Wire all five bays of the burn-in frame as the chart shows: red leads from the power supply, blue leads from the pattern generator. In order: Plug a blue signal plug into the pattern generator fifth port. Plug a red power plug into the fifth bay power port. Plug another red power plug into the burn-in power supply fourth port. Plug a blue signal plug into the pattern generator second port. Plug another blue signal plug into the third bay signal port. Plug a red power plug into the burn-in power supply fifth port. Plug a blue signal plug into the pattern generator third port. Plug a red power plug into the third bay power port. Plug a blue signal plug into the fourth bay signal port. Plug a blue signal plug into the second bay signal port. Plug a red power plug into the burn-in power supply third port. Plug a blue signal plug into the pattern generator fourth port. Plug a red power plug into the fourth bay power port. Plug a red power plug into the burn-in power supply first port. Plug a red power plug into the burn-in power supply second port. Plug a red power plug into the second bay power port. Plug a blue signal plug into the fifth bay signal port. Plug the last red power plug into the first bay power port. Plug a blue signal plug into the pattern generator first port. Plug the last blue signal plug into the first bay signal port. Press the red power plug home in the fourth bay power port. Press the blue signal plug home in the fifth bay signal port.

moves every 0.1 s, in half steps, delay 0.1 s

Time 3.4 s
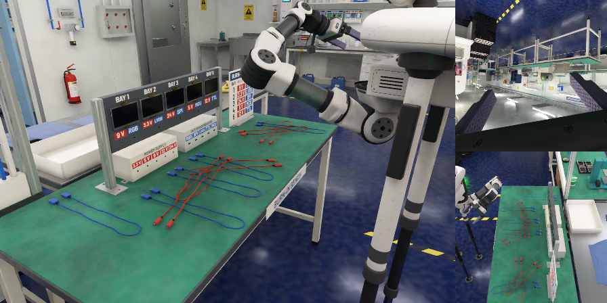C522 R614521565593530518470541586110e521533478

R450432576417440403500
R423444585412444398500
R396464590409446392500
R374492589405450387500
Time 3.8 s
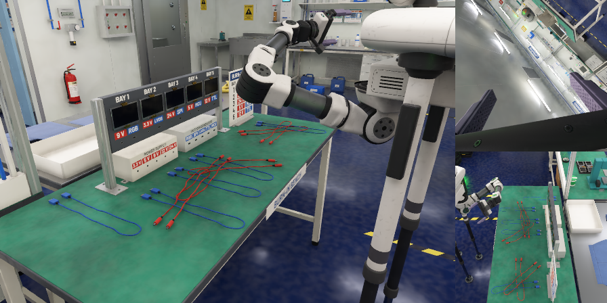C522 R600510581585487551494594534110e518542471

R356524585404452385500
R347556578406456381500
R345590563408456380500
R353624546410456378500
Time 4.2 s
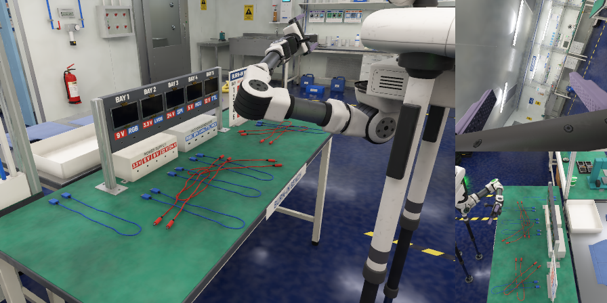C522 R571519596546478586566574484110e517552462

R366652526412456380500e499550458
R385674502416456385500
R408686480419456391500
R432690463425456406500
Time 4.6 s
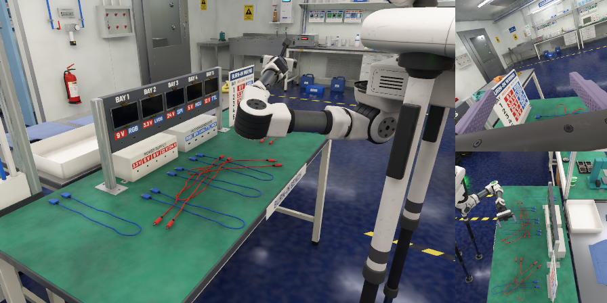C522 R548552597511511599599492490110e517562454

R447678455432456433500
R452658452438458464500e501510488
R450638447441462485500e500502500
R451624443446464495500e498504504
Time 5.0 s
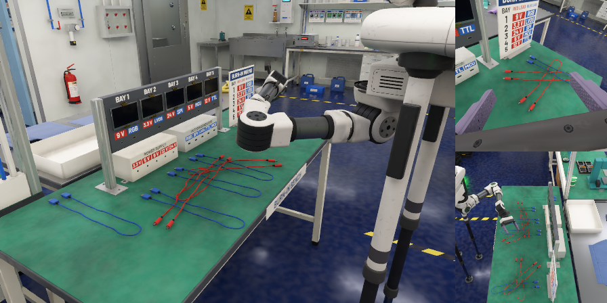C522 R539581589495547588590464524110e518567451

R453608440452466500500e498504504
R458592436455470502500e499500508
R464580435459472503500e498504504
R468566435463474503500e499504508
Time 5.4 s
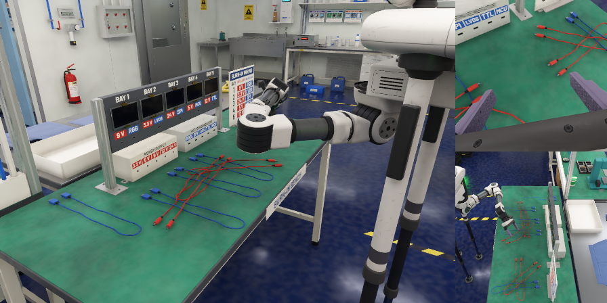C522 R529604575476574563580478556110e518568452

R473554440467476504500e497502506
R477546445471478504500e497504506
R480534451477482503500e500498504
R485528458481486504500e500500502
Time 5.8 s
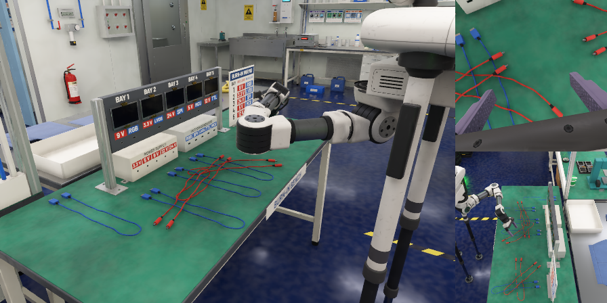C522 R525613564467583545571491570110e517569452

R488520466483488504500e498498504
R491514477488490502500e498500504
R494508485492494501500e498498502
hold
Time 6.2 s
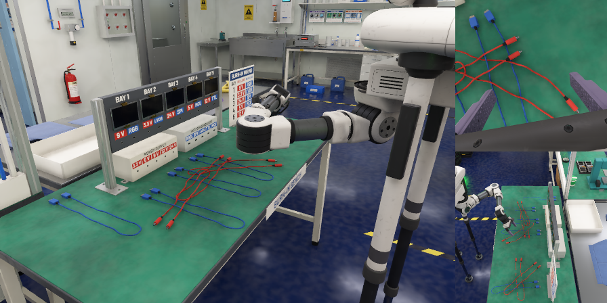C522 R523617558462587533566500576110e517569453

hold
hold
B500499501
R500500500 B502495506
B504487514
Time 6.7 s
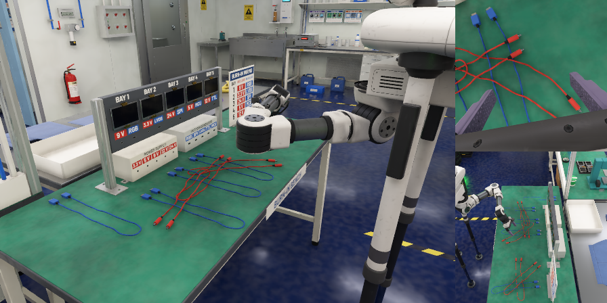C522 R522617557462587532565500576110e517569453

B507478523
B510470530
B513464536
B514461540
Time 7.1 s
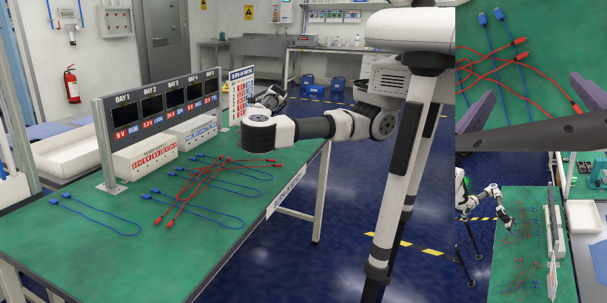C522 R518617558460587529559500581110e521569453

B514459543
B514460543
B513462540
B512467535
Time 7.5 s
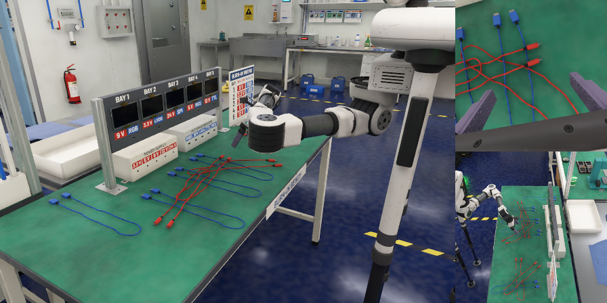C522 R511617557457587524549500587110e526569453

B510472529
B507480522
B504488513
hold
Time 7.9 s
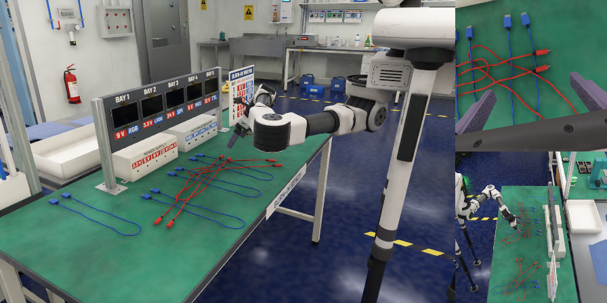C522 R507617557455587521544500590110e529569454

hold
hold
hold
hold
R487504494500500500460
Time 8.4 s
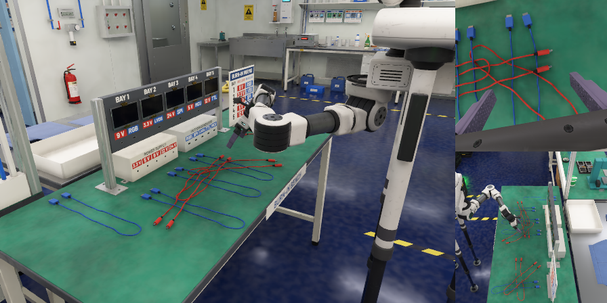C522 R507617557455587522543500590110e529569454

R467506488500500500460
R440514478500498500460
R419518472500498500460
R402522465500498500460e515512478
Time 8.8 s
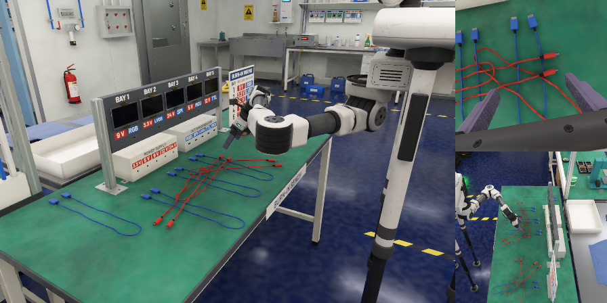C522 R501618555455587521543500590091e530570452

R398522463500498500460e510508483
R396522463500498502472e507510489
R398524463e505516493
R399520467502498502500e500512502
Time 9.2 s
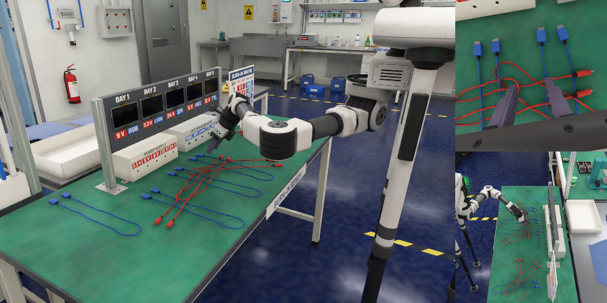C522 R481623548455587520542500591034e532573449

R407530470e495516509
R423538484500498500500e490518517
R444544495
R465542506
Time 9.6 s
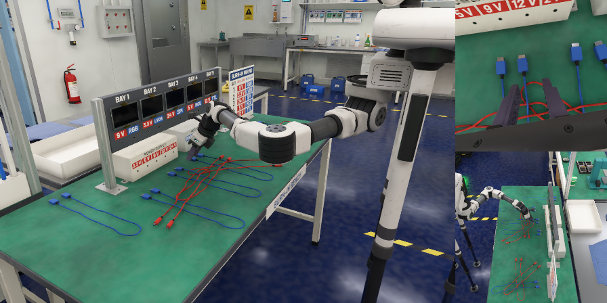C522 R461630542455587520541500591034e531577452

R479536507
R489522505
hold
hold
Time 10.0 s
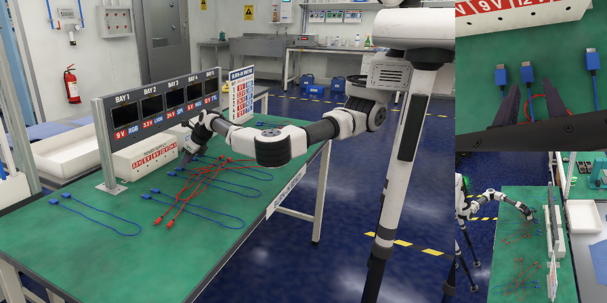C522 R457636543455587520541500591034e530580454

hold
hold
R498506504499498496500
R495510509497500492500
R492518515494500485500
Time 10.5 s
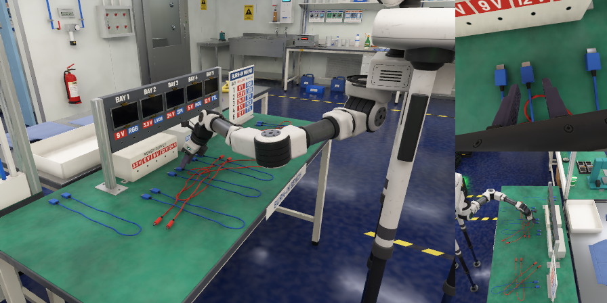C522 R457637543456588520540500592034e529580456

R492522517492500481500
R494524513494500485500
R497524508497500492500
R498522502498500498500e497502508
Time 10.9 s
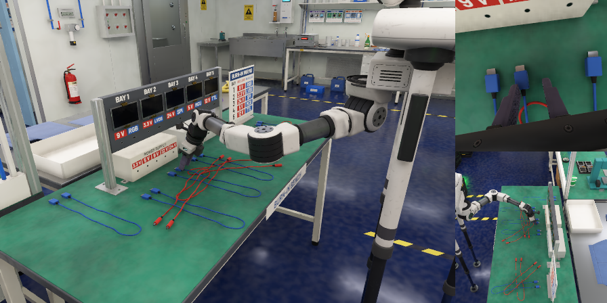C522 R456640546465592516541500591034e526580462

R496528501
R496530501500500498476
hold
hold
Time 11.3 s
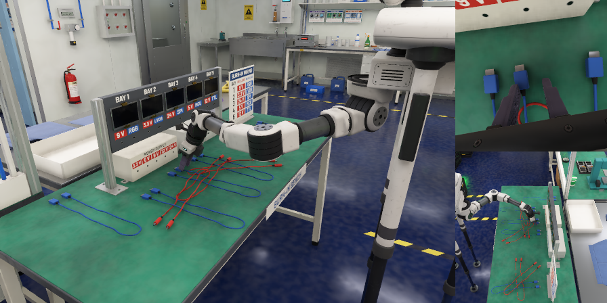C522 R456640546465592515540501592034e525579463

hold
hold
hold
hold
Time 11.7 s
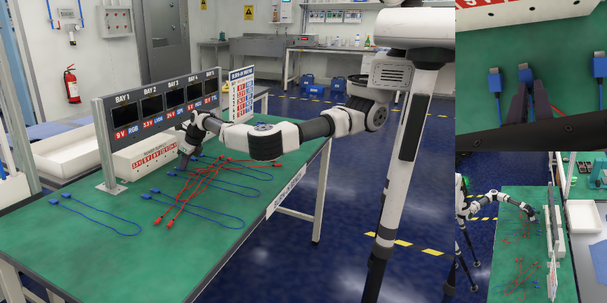C522 R455640545464592514540501592011e525579462

hold
R502530512502502496524
hold
hold
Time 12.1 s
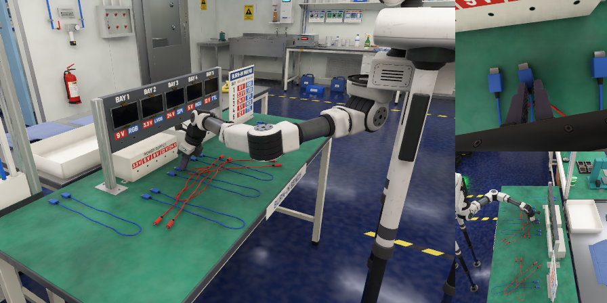C522 R455640545464592514539502592012e525579463

hold
hold
hold
hold
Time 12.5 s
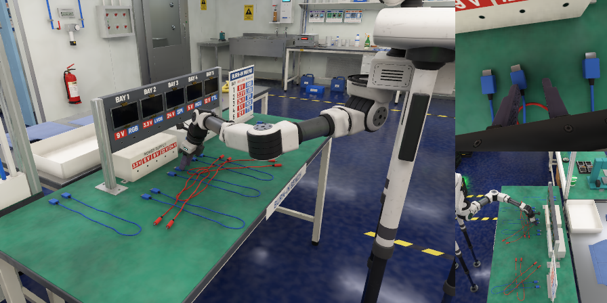C522 R456640547464592515540501591034e525579463

hold
hold
R497524494502500500500
R497514492503500504500
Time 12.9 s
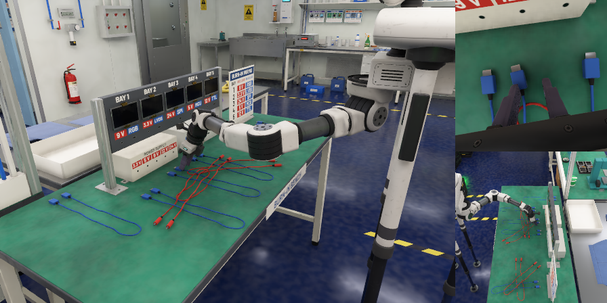C522 R456640547464592515541501591034e525579463

R499498490507500509500
R503482490508500513500
R506472497508502515500
R506474499505500511500
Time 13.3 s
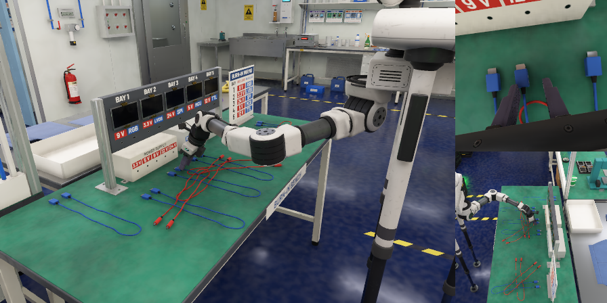C522 R456638546456588520541500591035e528580457

R502488498
hold
R500500500
hold
hold
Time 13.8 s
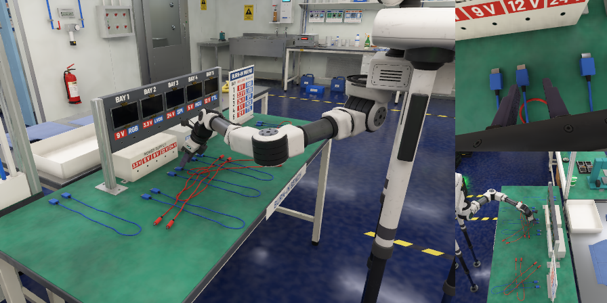C522 R457636546455587520541500591035e528580456

R498506502499500496500
R496512501497500492500
R494518503494500485500e485488526
R492524503492500483500e482490534
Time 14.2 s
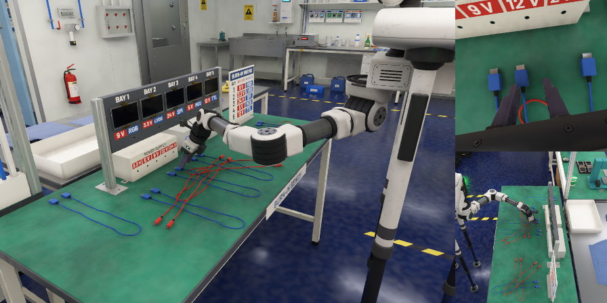C522 R456638546460590518541500591035e527579459

R491524505494500487500
R496524503497500494500
R496522501498500498500
R498528500
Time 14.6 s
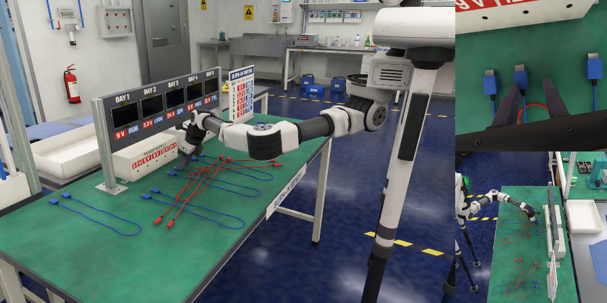C522 R455640547465592515541500591035e525579463

R498530500500502498475
hold
hold
hold
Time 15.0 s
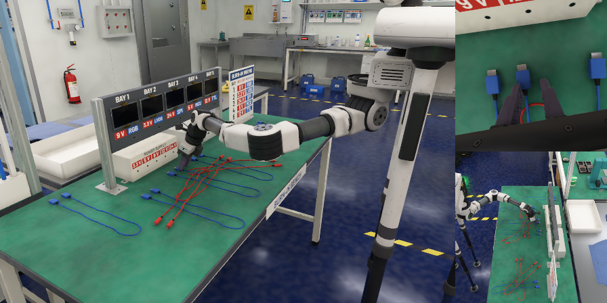C522 R454641545464592515541501591012e525579462

hold
R498506502500500500500
hold
R498506504
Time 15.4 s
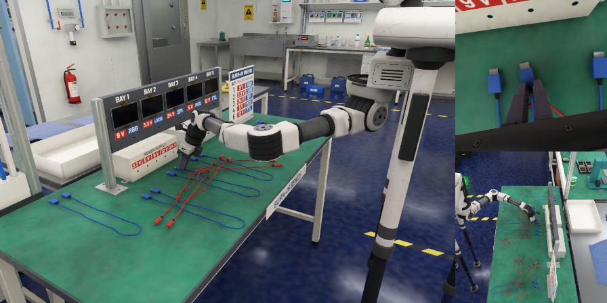C522 R454640545463592514540502591009e525579462

R500506502502500498503
hold
R500506502500500498525
hold
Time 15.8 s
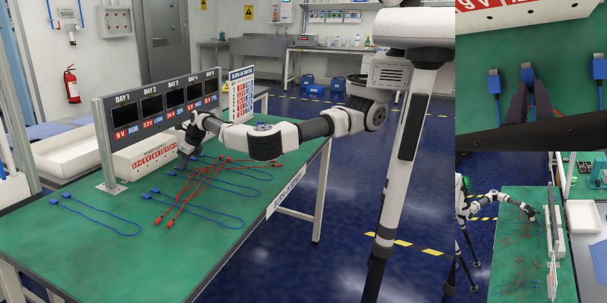C522 R454640546464592515540501591026e525579462

R498506500500500500500
hold
hold
R502502502
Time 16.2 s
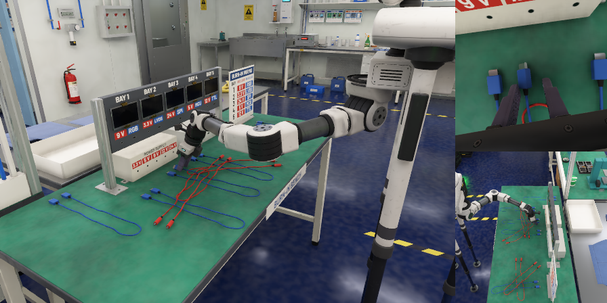C522 R454641545464592514540502592034e525579462

hold
hold
hold
hold
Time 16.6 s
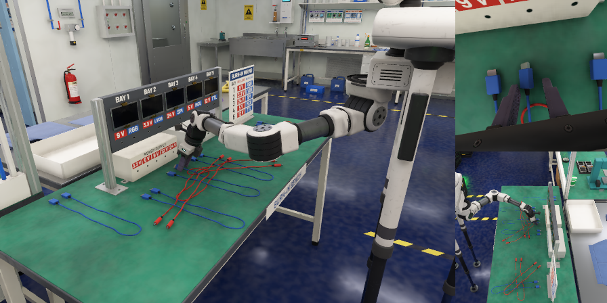C522 R454641546464592514540501591034e525580462

hold
R498500498
hold
hold
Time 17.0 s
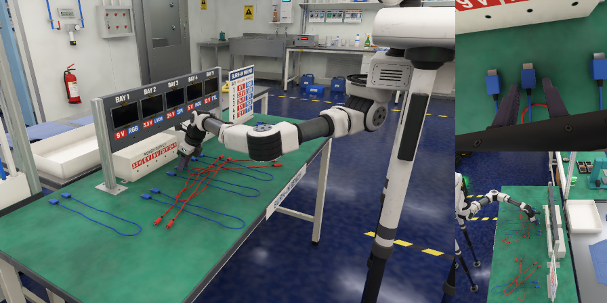C522 R454641545464592515540501591034e525580462

hold
R502496500502500502500
R504492500503500506500
R508484501507502511500
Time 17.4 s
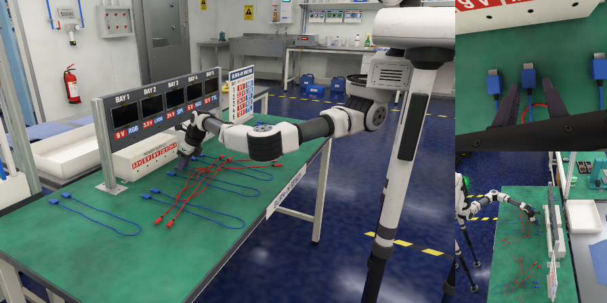C522 R454640546462591516540501591034e526580461

R510480501508502513500
R508480503509500511500
R506486503507500507500
R504494502503500504500
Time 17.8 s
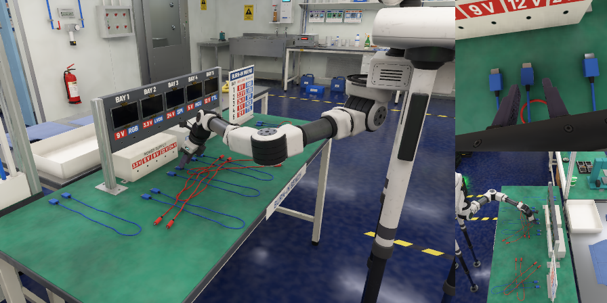C522 R456637546456587521541499591034e528580457

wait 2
R500500500
hold
R498502502498502498500
R498506504497504494500
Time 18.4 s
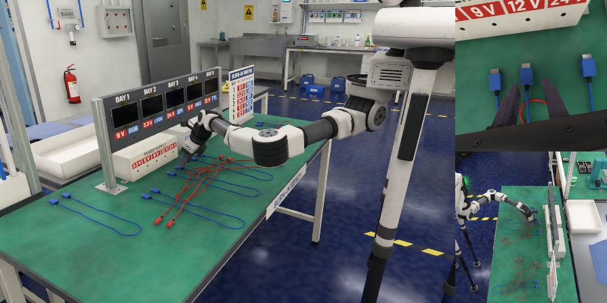C522 R456636546455587521541499591034e528581457

R497512510494508487500
R495518511490512483500e479488538
R494522513490512483500e479488540
R495522509493508489500
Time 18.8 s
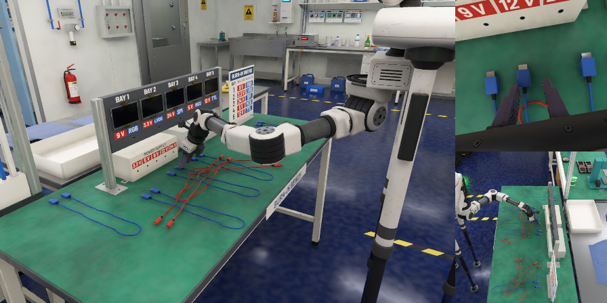C522 R455639548464592519547500588034e525579463

R498522504
R498526502498500498500
R498530502500500498476
hold
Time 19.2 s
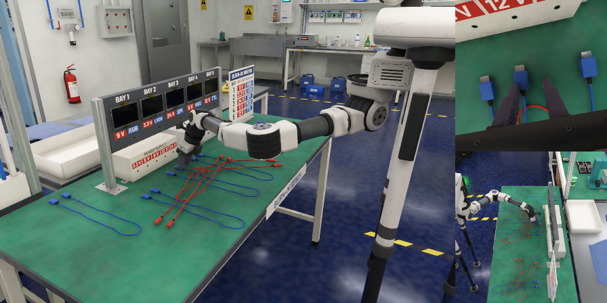C522 R455640549467593518548501587034e524579464

R498530502
hold
hold
R498506502500500500500
